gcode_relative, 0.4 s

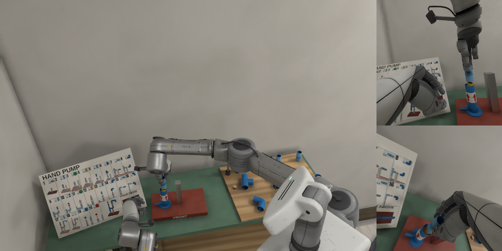R 797 -29 192, 3 1 -100, 69 -72 2, 18, tips 16 34 134, 26 68 136, 7 69 135, -11 47 60. L 767 104 139, 37 -58 -72, -86 9 -51, 12, tips 16 -37 134, 26 -64 135, 6 -65 135, -11 -44 71. Base. Camera -209 504 1300, 67 -46 -58, -60 -80 -6

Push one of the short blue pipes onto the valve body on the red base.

T1 G91 G1 X-0.9 Y0.0 Z-8.0 A0.0 B-0.8 C0.0 S3.2
T2 G91 G1 X0.0 Y0.0 Z0.0 A0.0 B0.0 C0.0 S12.1
